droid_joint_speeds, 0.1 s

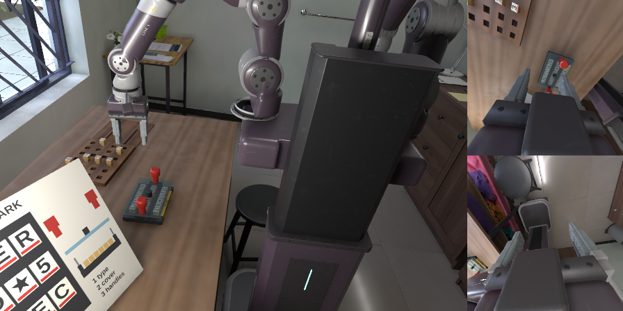R joints -5 6 2 140 0 32 5, 306 -167 279, 0 0 -100, 0 -100 0, 94. L joints 97 3 55 90 0 32 -89, 18 520 185, 0 0 -100, 15 -99 1, 60. Torso joints 782. Base. Camera -739 223 661, 84 1 -54, 8 -99 10

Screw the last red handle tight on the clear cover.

done
